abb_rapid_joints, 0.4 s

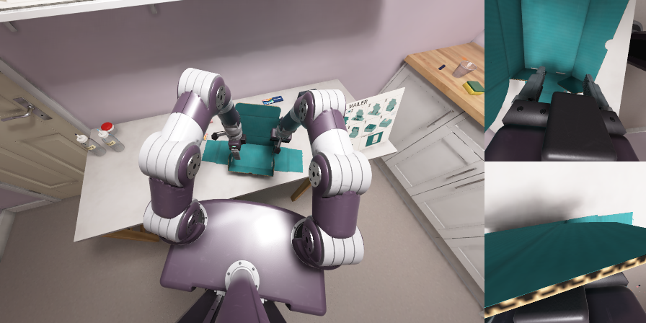R joints -11 48 23 83 3 9 7, 541 -95 89, 27 6 -96, 2 -100 -5, 0. L joints -11 34 32 91 17 22 -94, 444 91 118, 1 -12 -99, -100 -2 -1, 76. Torso joints 807. Base. Camera 5 10 844, 46 7 -88, 14 -99 0
T_ROB_R: MoveAbsJ [-10.9,48.2,23.3,83.2,2.5,9.1,7.5], vmax, fine, tool0;
T_ROB_R: g_MoveTo 0.0;
T_ROB_L: MoveAbsJ [-10.7,34.0,31.9,90.7,16.9,22.4,-94.0], vmax, fine, tool0;
T_ROB_L: g_MoveTo 75.8;
Set_torso [807.0];
Set_base [0.0,0.0,0.0];

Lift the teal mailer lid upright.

T_ROB_R: MoveAbsJ [-10.8,49.1,23.2,82.4,1.7,9.0,8.1], vmax, fine, tool0;
T_ROB_L: MoveAbsJ [-8.3,34.5,33.7,95.0,-0.2,16.9,-80.6], vmax, fine, tool0;
Set_base [0.0,-0.1,0.0];
